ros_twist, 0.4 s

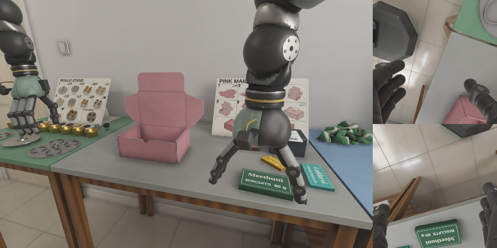R 380 -385 905, 0 0 -100, 20 98 0, 126, tips 0 -76 145, 23 74 147, 0 74 147, -23 74 147. L 428 242 951, -1 -10 -99, 96 28 -4, 85, tips 0 52 145, 23 -50 147, 0 -51 147, -23 -51 147. Base. Camera 54 -365 1121, 90 32 -31, 33 -94 -2

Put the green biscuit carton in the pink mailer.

right_twist: {linear: {x: -0.002, y: 0.003, z: 0.002}, angular: {x: -0.01, y: 0.00, z: 0.00}}
right_gripper: {position: 0.126}
right_thumb: {thumb_x: 0.000, thumb_y: 0.000, thumb_z: 0.000}
right_index: {index_x: 0.000, index_y: 0.000, index_z: 0.000}
right_middle: {middle_x: 0.000, middle_y: 0.000, middle_z: 0.000}
right_ring: {ring_x: 0.000, ring_y: 0.000, ring_z: 0.000}
left_twist: {linear: {x: -0.001, y: 0.002, z: 0.000}, angular: {x: 0.00, y: 0.00, z: 0.00}}
left_gripper: {position: 0.085}
left_thumb: {thumb_x: 0.000, thumb_y: 0.000, thumb_z: 0.000}
left_index: {index_x: 0.000, index_y: 0.000, index_z: 0.000}
left_middle: {middle_x: 0.000, middle_y: 0.000, middle_z: 0.000}
left_ring: {ring_x: 0.000, ring_y: 0.000, ring_z: 0.000}
cmd_vel: {linear: {x: 0.110, y: -0.092}, angular: {z: 0.124}}
